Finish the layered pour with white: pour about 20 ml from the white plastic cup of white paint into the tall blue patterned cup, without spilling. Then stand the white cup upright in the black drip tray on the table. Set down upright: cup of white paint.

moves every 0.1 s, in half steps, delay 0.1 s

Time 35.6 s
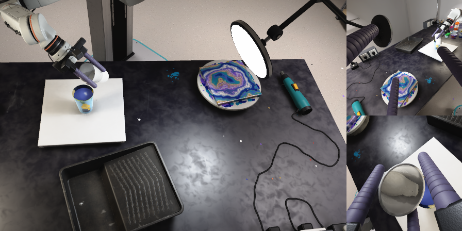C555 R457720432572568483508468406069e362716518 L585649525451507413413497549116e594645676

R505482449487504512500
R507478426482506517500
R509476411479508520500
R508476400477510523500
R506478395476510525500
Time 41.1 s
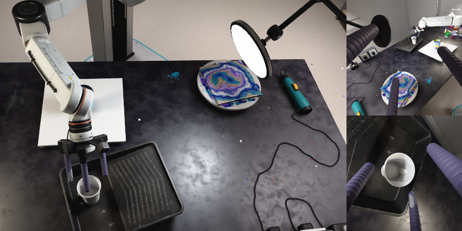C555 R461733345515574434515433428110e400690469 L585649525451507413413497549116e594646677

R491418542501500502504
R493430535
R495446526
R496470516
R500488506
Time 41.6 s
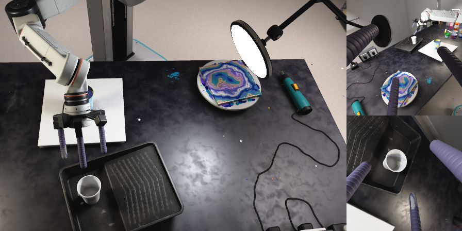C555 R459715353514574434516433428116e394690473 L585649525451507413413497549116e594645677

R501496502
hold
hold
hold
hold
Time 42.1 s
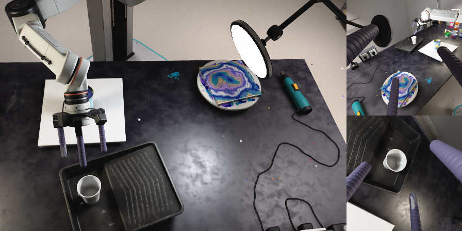C555 R459715353514574435516433427116e394690473 L585649525451507413413497549116e594645677

hold
hold
hold
hold
hold
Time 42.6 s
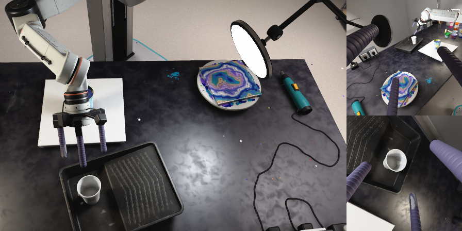C555 R459715353514574435516433427116e394690473 L585649525451507413413497549116e594645677

hold
hold
hold
hold
hold
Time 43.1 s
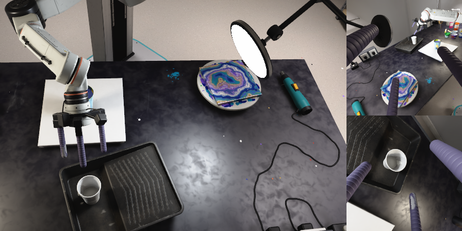C555 R459715353514574435516433427116e394690473 L585649525451507413413497549116e594645677

hold
hold
hold
hold
hold
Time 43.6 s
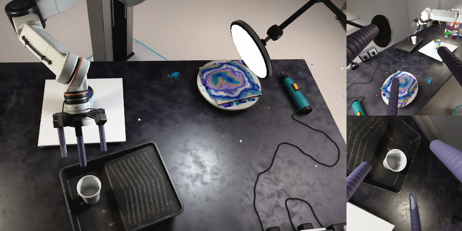C555 R459715353514574435516433427116e394690473 L585649525451507413413497549116e594645677

hold
hold
hold
hold
hold
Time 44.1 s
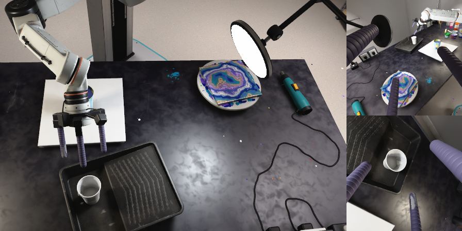C555 R459715353514574435516433427116e394690473 L585649525451507413413497549116e594645677

done
